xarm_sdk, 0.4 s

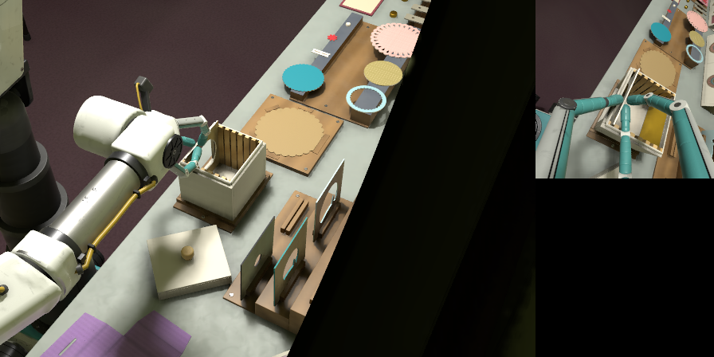R 303 138 126, 4 68 -73, 100 -5 0, 6, tips 0 -9 199, 7 6 199, -7 6 198. Base. Camera 742 -569 978, -26 61 -75, 91 41 1
arm.set_servo_cartesian([302.7, 138.3, 125.6, 179.8, -43.1, 87.2])
arm.set_gripper_position(28)
arm.move_thumb(0.0, -9.2, 199.3)
arm.move_index(7.0, 6.4, 199.5)
arm.move_middle(-7.4, 5.7, 198.5)
base.move(0.0, 0.0, 0.0)

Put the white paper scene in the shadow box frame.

arm.set_servo_cartesian([307.8, 138.2, 143.6, 179.8, -43.1, 87.2])
arm.set_gripper_position(112)
arm.move_thumb(0.0, -18.5, 199.3)
arm.move_index(15.6, 9.6, 199.5)
arm.move_middle(-17.6, 9.6, 198.8)
base.move(0.1, -0.2, 0.0)
